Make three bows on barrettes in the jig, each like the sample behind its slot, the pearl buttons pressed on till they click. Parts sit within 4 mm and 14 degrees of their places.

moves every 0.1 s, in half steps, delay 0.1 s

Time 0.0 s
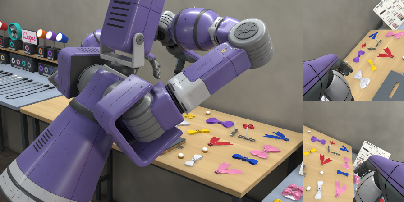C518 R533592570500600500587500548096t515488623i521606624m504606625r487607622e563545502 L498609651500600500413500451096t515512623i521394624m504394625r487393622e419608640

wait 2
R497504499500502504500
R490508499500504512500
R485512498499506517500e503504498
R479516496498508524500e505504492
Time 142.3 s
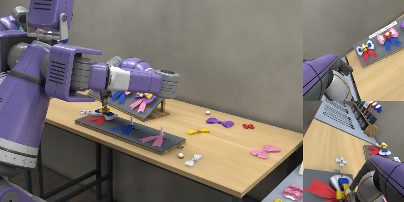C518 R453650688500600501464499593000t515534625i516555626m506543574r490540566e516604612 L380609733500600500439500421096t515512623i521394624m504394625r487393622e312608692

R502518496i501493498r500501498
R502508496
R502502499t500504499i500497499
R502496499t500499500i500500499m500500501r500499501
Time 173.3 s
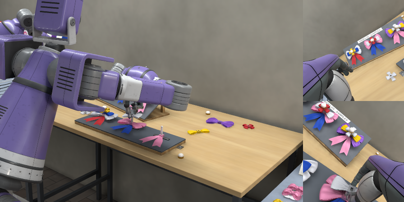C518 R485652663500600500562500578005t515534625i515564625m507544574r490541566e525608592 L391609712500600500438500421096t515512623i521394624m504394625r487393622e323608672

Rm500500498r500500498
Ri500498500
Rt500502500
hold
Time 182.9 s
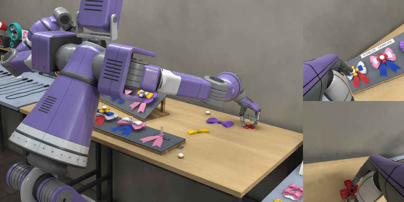C518 R614667681500600500600500500014t515527625i515568626m507544574r490541566e559609611 L423609738500600500438500422096t515512623i521394624m504394625r487393622e355609698

Rm499500499r500500499
hold
Rt500501499m500500498
hold
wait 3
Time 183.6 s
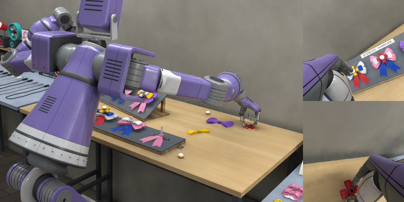C518 R614667681500600500600500500014t515527624i515568626m507544572r490541565e559609611 L423609738500600500438500422096t515512623i521394624m504394625r487393622e355609698

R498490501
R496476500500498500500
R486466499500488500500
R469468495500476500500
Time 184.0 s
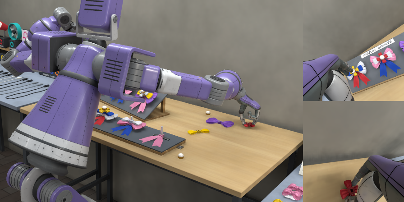C518 R613664681500600500600500501014t515527624i515568626m507544572r490541565e560608610 L423609738500600500438500422096t515512623i521394624m504394625r487393622e355609698

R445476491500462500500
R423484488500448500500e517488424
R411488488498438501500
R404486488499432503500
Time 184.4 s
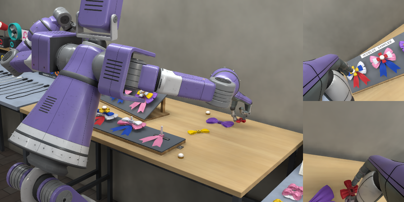C518 R600659679501600500595499532014t515527624i515568626m507544572r490541565e563606598 L423609738500600500438500422096t515512623i521394624m504394625r487393622e355609698

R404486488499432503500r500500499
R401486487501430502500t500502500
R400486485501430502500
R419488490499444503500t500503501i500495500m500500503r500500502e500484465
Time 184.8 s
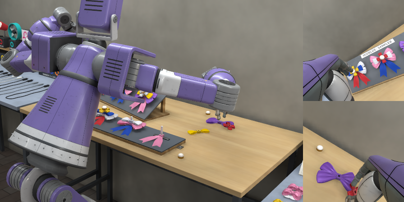C518 R579656676501600500567499574012t515528624i515567626m507544572r490541564e564604584 L423609738500600500438500422096t515512623i521394624m504394625r487393622e355609698

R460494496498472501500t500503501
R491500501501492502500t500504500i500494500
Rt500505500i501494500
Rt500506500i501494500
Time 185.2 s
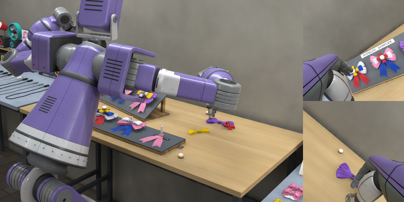C518 R571655675500600500552500585006t515532625i515561626m507544575r490541566e564602579 L423609738500600500438500422096t515512623i521394624m504394625r487393622e355609698

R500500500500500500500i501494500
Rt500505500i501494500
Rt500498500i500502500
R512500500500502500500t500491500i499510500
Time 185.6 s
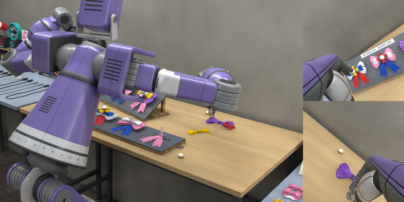C518 R571655675500600500552500585000t515538625i517555626m507544575r490541566e564602579 L423609738500600500438500422096t515512623i521394624m504394625r487393622e355609698

R526502501500506500500t500485500i499517500
R551504504500512500500t500485500i499516500
R571506506500516500500
R582508504500518500500
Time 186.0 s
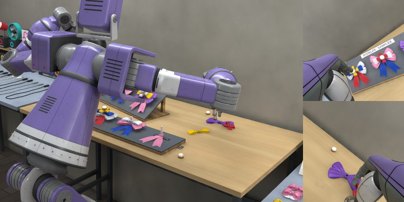C518 R579656676500600500557500582019t515523625i516571626m507544575r490541566e564602580 L423609738500600500438500422096t515512623i521394624m504394625r487393622e355609698

R581508503500518500500
R560504503499514498500
R539502502499510498500
R517500501
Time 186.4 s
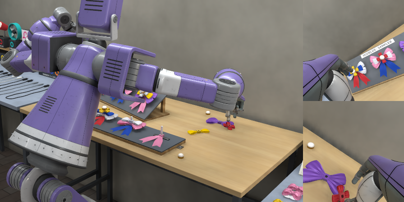C518 R594657677500600499567501575024t515520625i515574626m507544575r490541566e564603584 L423609738500600500438500422096t515512623i521394624m504394625r487393622e355609698

R504500500
hold
hold
R498504497512500509500
R494506494522500517500
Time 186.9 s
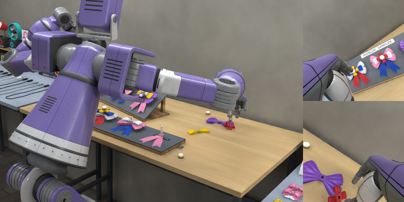C518 R595657677500600500567500574024t515520625i515574626m507544575r490541566e564603585 L423609738500600500438500422096t515512623i521394624m504394625r487393622e355609698

R494512490526500520500
R492514491526498520500
R493516492521500515500
R497518495515500510500
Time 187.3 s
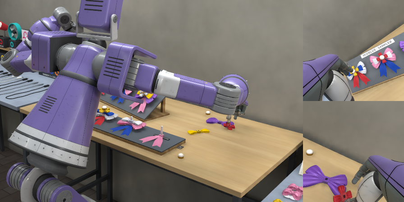C518 R593660676486597518567496574024t515520625i515574626m507544575r490541566e563605576 L423609738500600500438500422096t515512623i521394624m504394625r487393622e355609698

R496524500509500507500e499502494
R495526503
R494522506
R496520505
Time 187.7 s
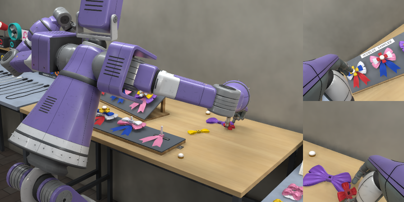C518 R592664676482595524567494574024t515520625i515574626m507544575r490541566e563606575 L423609738500600500438500422096t515512623i521394624m504394625r487393622e355609698

hold
hold
R500500500
Rt500507500i500494500
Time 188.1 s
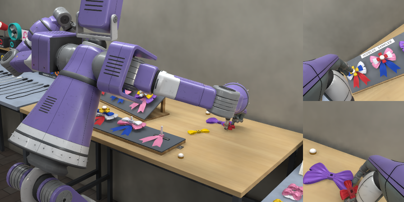C518 R591666676482595524567495574024t515520625i515574626m507544575r490541566e563607576 L423609738500600500438500422096t515512623i521394624m504394625r487393622e355609698

hold
Rt500507500i500493500
Rt500506500i500493500
Rt500501499i500498499
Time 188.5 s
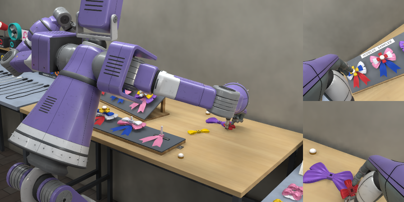C518 R592666676482596524567495574015t515526625i515568626m507544575r490541566e563607576 L423609738500600500438500422096t515512623i521394624m504394625r487393622e355609698

Rt500502499i500497499m500500499r500500499
Rm500500498
hold
Rr500500499
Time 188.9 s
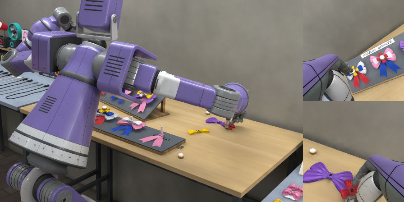C518 R591666676482596523567495574014t515527624i515567626m507544573r490541565e563607576 L423609738500600500438500422096t515512623i521394624m504394625r487393622e355609698

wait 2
R500486500
R497474499500498500500
R487468498499492498500
R473472498499482498500
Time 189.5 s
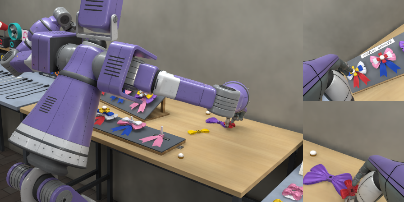C518 R591664676482595523567495574014t515527624i515567626m507544573r490541564e563606576 L423609738500600500438500422096t515512623i521394624m504394625r487393622e355609698

R449476496498468497500
R423480493495452496500
R406482491495442496500
R396482490496434493500
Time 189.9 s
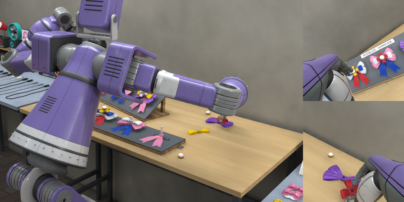C518 R578658675479597515543495590014t515527624i515567626m507544573r490541564e563603572 L423609738500600500438500422096t515512623i521394624m504394625r487393622e355609698

R392482490496432493500
R392484490496432493500
R392482490499432494500e504494514
R389482490500430493500
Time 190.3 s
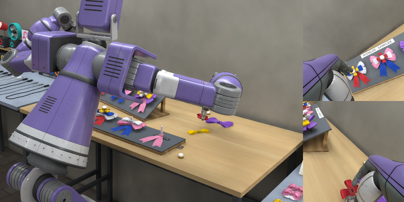C518 R558655673480598504502496600014t515527624i515567626m507544573r490541564e563603573 L423609738500600500438500422096t515512623i521394624m504394625r487393622e355609698

R388482488500432493500
R391482489500434493500
R391482489500432493500
R391482489503432493500
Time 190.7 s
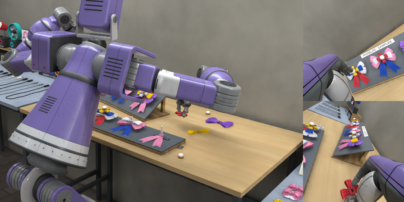C518 R532650669488599496447497585014t515527624i515567626m507544573r490541564e564604581 L423609738500600500438500422096t515512623i521394624m504394625r487393622e355608698

R391482489504434495500e500504563
R388482488504432495500e499502573
R390482487506432494500
R391482486507432496500
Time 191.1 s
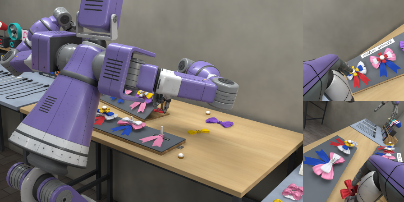C518 R512647667494600494416498555014t515527624i515567626m507544573r490541564e564604592 L423609738500600500438500421096t515512623i521394624m504394625r487393622e355608698

R394480487505434497500
R399482488506438499500
R414488489506448499500
R435496492504462500500
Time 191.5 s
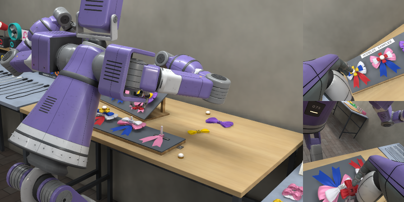C518 R489643665500600498400500508014t515527624i515567626m507544573r490541564e560606611 L423609738500600500438500421096t515512623i521394624m504394625r487393622e355608698

R460508496503476501500
R483518499e492504514
R496516498500498500500
hold
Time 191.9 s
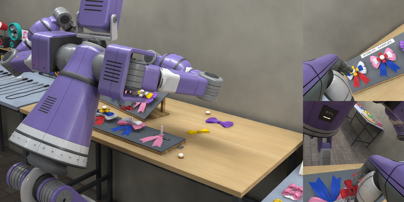C518 R479644664500600500401500488014t515527624i515567626m507544573r490541564e556607621 L423609738500600500438500422096t515512623i521394624m504394625r487393622e355609698

R500500500
hold
R503500501
R512508500
R521516497
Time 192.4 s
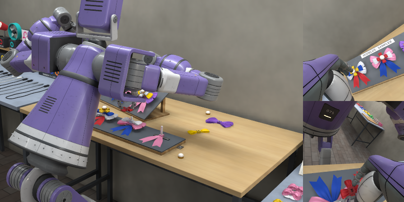C518 R480645663500600500401500488014t515527624i515567626m507544573r490541564e556608620 L423609738500600500438500422096t515512623i521394624m504394625r487393622e355609698

R527518495
R526518496
R513516499
R504514500
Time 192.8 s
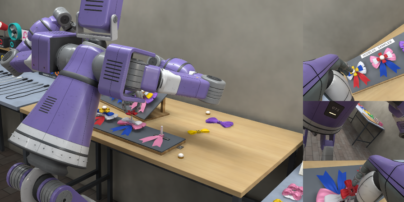C518 R485649663500600500401500488014t515527624i515567626m507544573r490541564e558609616 L423609738500600500438500422096t515512623i521394624m504394625r487393622e355609698

R500510500
R500510500
R500510500
R500508500
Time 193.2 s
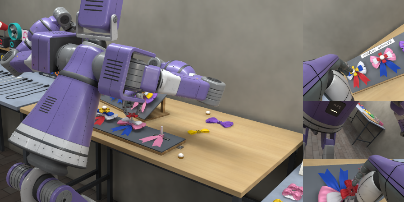C518 R485651663500600500401500488014t515527624i515567626m507544573r490541564e558610615 L423609738500600500438500422096t515512623i521394624m504394625r487393622e355609698

R500506500
hold
hold
hold
R500508500
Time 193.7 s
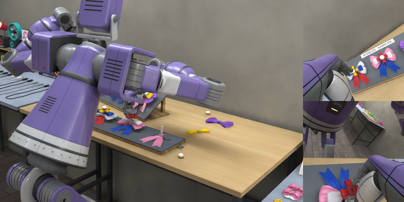C518 R485652663500600500401500488014t515527624i515567626m507544573r490541564e558611615 L423609738500600500438500422096t515512623i521394624m504394625r487393622e355609698

R500516500t499501500i500498500m500500499
R500514500t500501500i500499500
Rt500499500i500501500m500500501
Rt500499500i500502500m500500501
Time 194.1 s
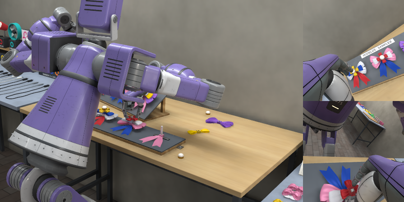C518 R485655663500600500401500488014t515526625i515567626m507544572r490541564e557612615 L423609738500600500438500422096t515512623i521394624m504394625r487393622e355609698

Rt500498500i500503500
Rt500497500i500503500
Rt500494500i500506500
Rr500500501
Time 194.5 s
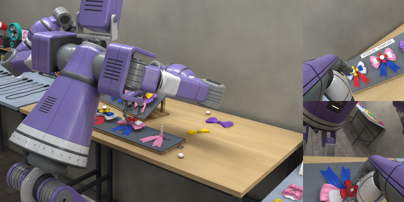C518 R485655663500600500401500488020t515523625i515571626m507544573r490541564e557612615 L423609738500600500438500422096t515512623i521394624m504394625r487393622e355609698

Rm500500501
hold
Rr500500501
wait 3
R500488500t500504499i500495499
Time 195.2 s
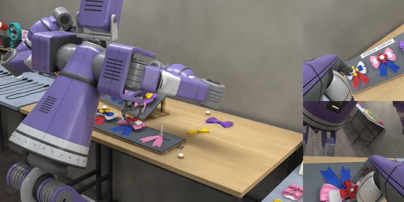C518 R485655663500600500401500488025t515519625i515575626m507544574r490541566e557612615 L423609738500600500438500422096t515512623i521394624m504394625r487393622e355609698

R501474502500502500500t501513497i501486497m499499498r500500498
R509460507500506500500t500505499i500495499m499499500r500499500
R522452513500512500500t501513497i501488497m500500498r500500498
R545456529500526500500t499494502i499506502m500500501r500500501e515468482
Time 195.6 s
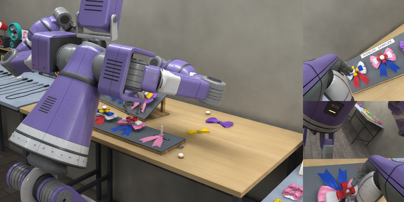C518 R486648663500600500400500491012t515528623i516566624m506543573r490540565e558610615 L423609738500600500438500422096t515512623i521394624m504394625r487393622e355609698

R565466542500538500500t500494502e516472472
R582478556500546500500i499508502e516480465
R593490561500552500500i500503500e513486467
R599500564500556500500t500499500e510490470
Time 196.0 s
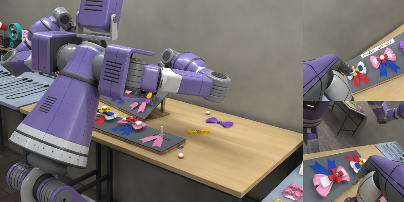C518 R501642673500600500402500521019t515523625i515570626m506543574r490540566e561604610 L423609738500600500438500421096t515512623i521394624m504394625r487393622e355609698

R597506565500556500500e507494480
R596512563500554500500e503498489
R597516565502556499500e501500495
R597520565502556499500e499500503
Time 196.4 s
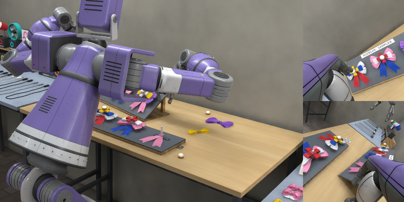C518 R522643687499600499419500558020t515523624i515571625m506543574r490540566e562603605 L423609738500600500438500421096t515512623i521394624m504394625r487393622e355609698

R597520565502556499500
R594520563502554499500
R595524564501556497500
R596524566499556498500
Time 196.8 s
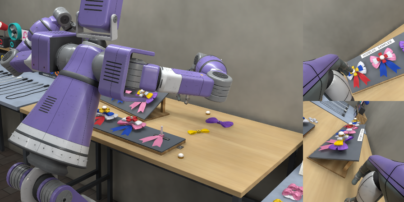C518 R543647701499600500449500586020t515523624i515571625m506543574r490540566e562603607 L423609738500600500438500422096t515512623i521394624m504394625r487393622e355608698

R595524564502554499500e488496542
R595526564502554499500
R592528564501554497500
R584530559501550497500
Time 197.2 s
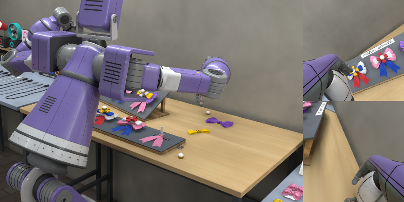C518 R564653714499600500487500599020t515523624i515571625m506543574r490540566e559603616 L423609738500600500438500421096t515512623i521394624m504394625r487393622e355608698

R569528549501542497500
R546524533501528497500
R524520521501514497500
R509514511501506497500
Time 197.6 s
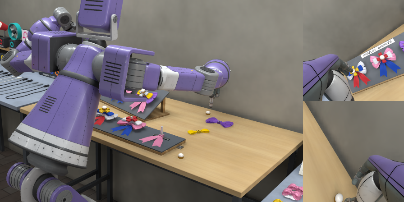C518 R577658723499600500513500599020t515523624i515571625m506543574r490540566e553604628 L423609738500600500438500422096t515512623i521394624m504394625r487393622e355608698

R502504503
hold
hold
R492508495
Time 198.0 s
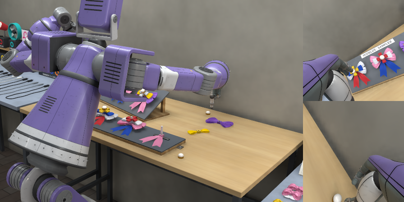C518 R577659723500600500515500599020t515523624i515571625m506543574r490540566e552605629 L423609738500600500438500422096t515512623i521394624m504394625r487393622e355608698

R487514489
R482522485
R482524485
R488526491
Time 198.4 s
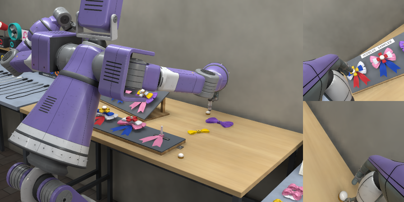C518 R574662721500600500515500599020t515523624i515571625m506543574r490540566e553606626 L423609738500600500438500422096t515512623i521394624m504394625r487393622e355609698

R495522496
R497520499
R498514501
Re499496503
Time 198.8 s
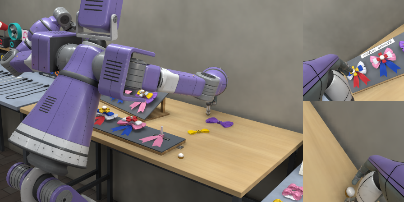C518 R573667720500600500515500599020t515523624i515571625m506543574r490540566e553609625 L423609738500600500438500422096t515512623i521394624m504394625r487393622e355609698

hold
R502500499
Rt500503500i500498500
Rt500506500i500495500
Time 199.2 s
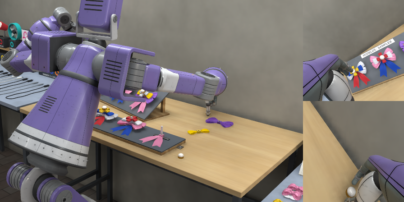C518 R573667720500600500515500599019t515523625i515571625m506543574r490540566e553608625 L423609738500600500438500422096t515512623i521394624m504394625r487393622e355608697

hold
Rt500505500i500495500
Rt500505500i500495500
Ri500495500
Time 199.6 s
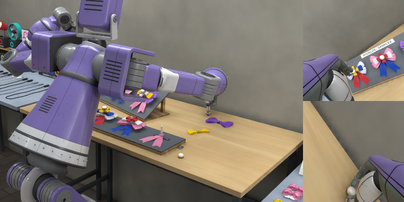C518 R573667720500600500515500599011t515529625i515566625m506543574r490540566e553608625 L423609738500600500438500422096t515512623i521394624m504394625r487393622e355608697

Rt500504500i500495500
Rt500501499i500498499
Rt501506498i501494498m500500499r500500499
Rt501508498i501493498m500500497r500500497
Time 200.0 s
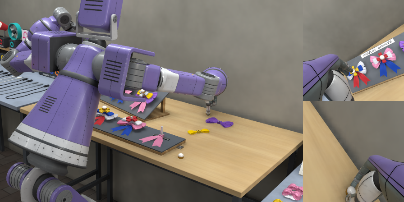C518 R573667720500600500515500599008t515530625i515563626m506543574r490540566e553608625 L423609738500600500438500422096t515512623i521394624m504394625r487393622e355608697

hold
Rt500507498m500500497r500500497
Rm500500497r500500497
Rm500500497
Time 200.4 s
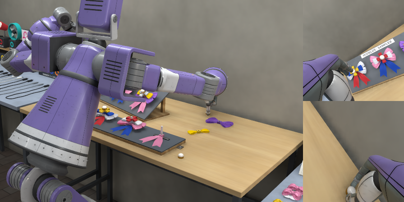C518 R573667720500600500515500599006t515532624i516563625m506543571r490540562e553608625 L423609738500600500438500422096t515512623i521394624m504394625r487393622e355608697

Rm500500497r500500497
hold
Rm500500497r500501498
R500498500
R500488500
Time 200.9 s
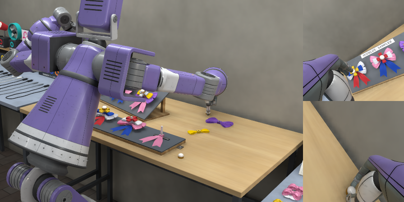C518 R573667720500600500515500599006t515532624i516563625m506544566r490541558e553608625 L423609738500600500438500422096t515512623i521394624m504394625r487393622e355608697

R496474498500498500500m500501498r500501499
R486454492500494500500
R475440485500486500500
R455434471500476500500
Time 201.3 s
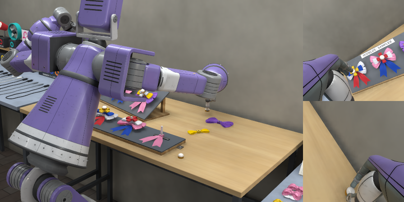C518 R571660719501600500511500599005t515533624i516562625m506545564r490542558e555606623 L423609738500600500438500422096t515512623i521394624m504394625r487393622e355608697

R433440459499468503500
R418446449499460503500e525480448
R409458445500454500500e521482453
R405470443498452501500e515490458
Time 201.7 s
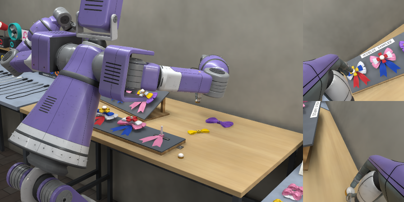C518 R554647709501600501482499598005t515533624i516562625m506545564r490542558e561601611 L423609738500600500438500422096t515512623i521394624m504394625r487393622e355609698

R401474440498452501500e511492468
R398478440498450501500
R397482438499448503500
R400486439499450503500
